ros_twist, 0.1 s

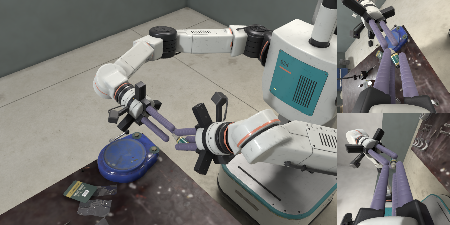R 711 -6 223, -7 99 -10, 86 1 -50, 21. L 708 37 229, 5 -77 -63, -89 25 -38, 23. Camera 1077 429 810, -47 -57 -68, -77 64 0

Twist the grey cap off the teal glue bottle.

right_twist: {linear: {x: -0.006, y: 0.049, z: -0.003}, angular: {x: 0.00, y: 0.00, z: 0.00}}
right_gripper: {position: 0.021}
left_twist: {linear: {x: 0.000, y: 0.000, z: 0.000}, angular: {x: 0.00, y: 0.00, z: 0.00}}
left_gripper: {position: 0.014}
